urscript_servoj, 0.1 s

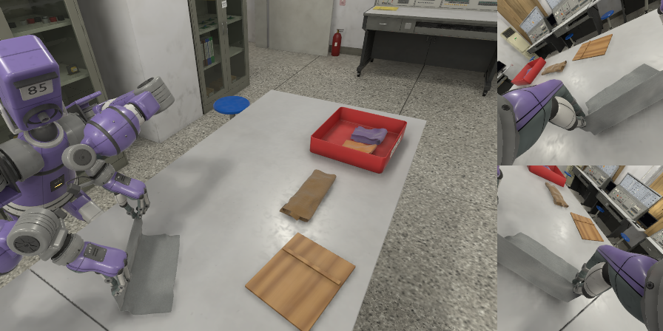R joints 124 52 -73 97 86 -71 8, 597 -182 908, -3 -2 -100, 80 59 -4, 0, tips 15 38 125, 22 50 125, 4 48 125, -13 47 121. L joints 152 13 -101 112 86 -101 132, 467 -5 909, -3 -2 -100, -80 -59 3, 0, tips 13 -40 125, 17 -54 126, 5 -51 126, -12 -47 121. Torso joints 262. Base. Camera 1104 -385 1543, -44 68 -59, 85 52 -4
servoj([2.1678, 0.9153, -1.2746, 1.6844, 1.4985, -1.2335, 0.1342]) # right
rq_move(255) # right
set_thumb([0.015, 0.038, 0.125]) # right
set_index([0.022, 0.050, 0.125]) # right
set_middle([0.004, 0.048, 0.125]) # right
set_ring([-0.013, 0.047, 0.121]) # right
servoj([2.6606, 0.2200, -1.7550, 1.9611, 1.5049, -1.7546, 2.3001]) # left
rq_move(255) # left
set_thumb([0.013, -0.040, 0.125]) # left
set_index([0.017, -0.054, 0.126]) # left
set_middle([0.005, -0.051, 0.126]) # left
set_ring([-0.012, -0.047, 0.121]) # left
set_torso([0.262])
set_base([0.000, 0.000, 0.0000])

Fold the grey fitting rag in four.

servoj([2.1788, 0.9735, -1.2992, 1.7381, 1.5141, -1.2235, 0.1437]) # right
set_thumb([0.018, 0.066, 0.112]) # right
set_index([0.019, 0.033, 0.118]) # right
set_middle([0.005, 0.041, 0.121]) # right
servoj([2.6532, 0.1932, -1.7397, 1.9707, 1.5204, -1.7519, 2.3236]) # left
set_thumb([0.018, -0.070, 0.112]) # left
set_index([0.020, -0.035, 0.118]) # left
set_middle([0.005, -0.042, 0.121]) # left
set_ring([-0.012, -0.046, 0.121]) # left
set_torso([0.261])
